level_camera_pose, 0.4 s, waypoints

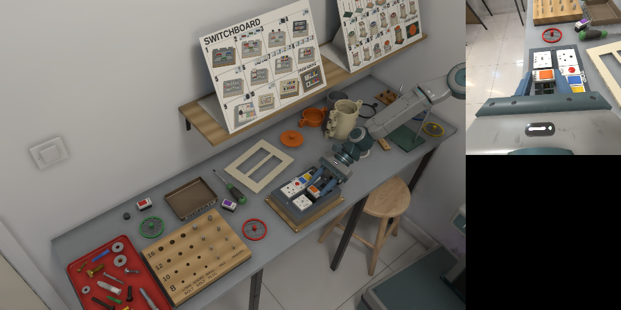R 294 1083 839, -65 59 -49, -59 1 80, 46. Base. Camera 1182, 0 74 68, 100 0 0
R574771460435559451441501580046 B500500500

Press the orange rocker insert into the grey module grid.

R573771460435559452441501581036
